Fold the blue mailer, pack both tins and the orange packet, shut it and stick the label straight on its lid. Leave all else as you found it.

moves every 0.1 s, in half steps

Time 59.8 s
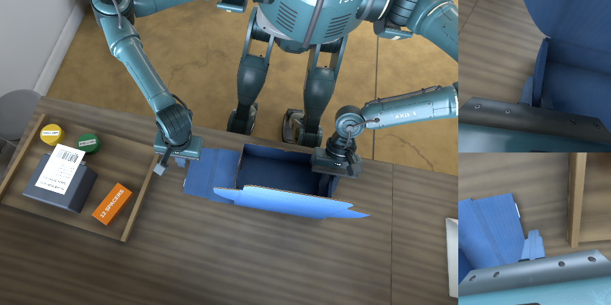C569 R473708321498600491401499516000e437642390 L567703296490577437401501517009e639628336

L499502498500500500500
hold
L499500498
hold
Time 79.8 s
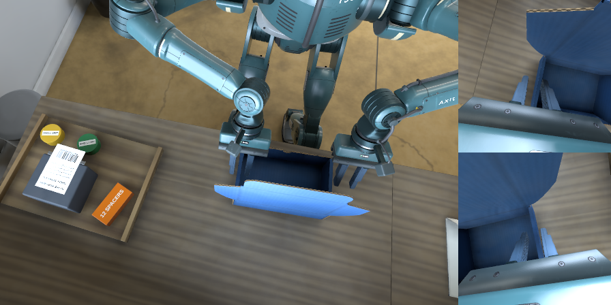C569 R511686309493590457401500516026e453626375 L574677298493590457401500516026e648617344

R438474546510508497500 L559438494e551490534
R419480551508510498500 L540454493501512502500
R417484545506508498507 L526468489499524502500
R412490536506508498500e452506569 L515482486499530502500
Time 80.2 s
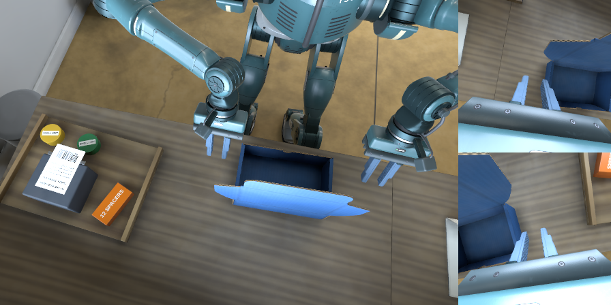C569 R495681319492592463402501522027e442626388 L584666297488590458403499526026e659617351

R407494525506510498513 L504488484499534502500
R404498520508510498500 L502492483499534504500
R402500514508508500506 L502492483497534505500
R400498513506508498500 L502490485497536505500
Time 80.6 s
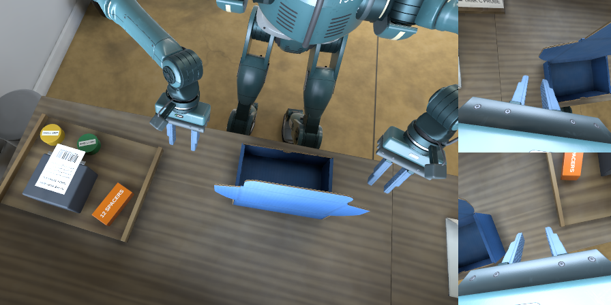C569 R474680324492594468404501529046e434629402 L585664293475589462413497550026e663621352

R402500512506510498507 L502490483499534504503
R402500512506510498500 L502492483499534502500e504508499
R402500512506508500507 L502492483497536503500
R400498515506508500500 L502490485497534505500
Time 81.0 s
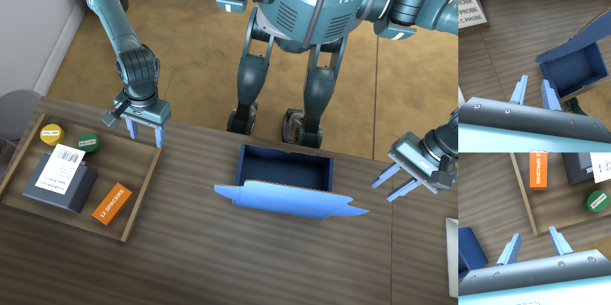C569 R455680326491596472406501534057e430634411 L585662290464588468427496569029e664624352

R400498515506510498506 L502490485499534504500
R402500512506510498500e495506520 L500490484499536502500
R402500512504508499507e497500513 L500492484499536502500
R402498512504508499500 L502490485499534504500
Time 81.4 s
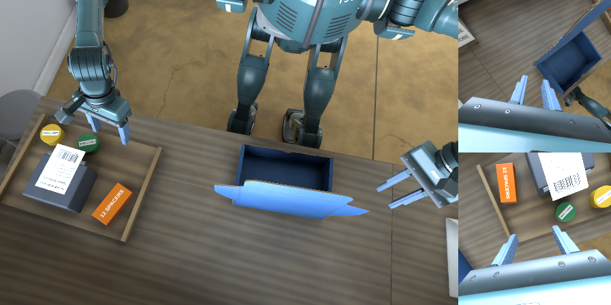C569 R430679329491597477409501541074e428635416 L585659286454586479452495587029e663627349

R404502514506508498504 L502490485497534505500
R418516512506508500500 L502492483497534505500
R436534507504508501500 L502490483499534502500
R464562504504508501500 L502490485499534502500e472498481
